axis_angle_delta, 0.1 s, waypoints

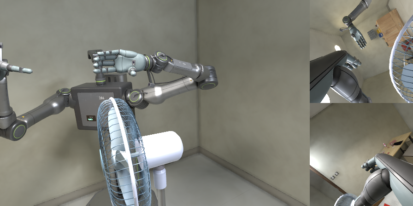R 706 50 1405, 6 98 -17, 100 -5 4, 114, tips 18 -13 147, 25 124 148, 5 125 149, -15 125 145, -33 123 122. L 589 385 1383, 100 9 -3, -9 98 -17, 114, tips 18 13 147, 25 -124 148, 5 -125 149, -15 -125 145, -33 -123 122. Camera 1268 730 1460, -92 -28 -26, -27 96 -7

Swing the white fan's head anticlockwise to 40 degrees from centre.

right position: -0.1 -0.1 0.0; rotation: 0.62 -0.77 0.16 0.1
left position: 0.2 0.4 -0.1; rotation: -0.54 0.73 0.43 4.6; thumb: 0.0 0.0 0.0; middle: 0.0 0.0 0.0
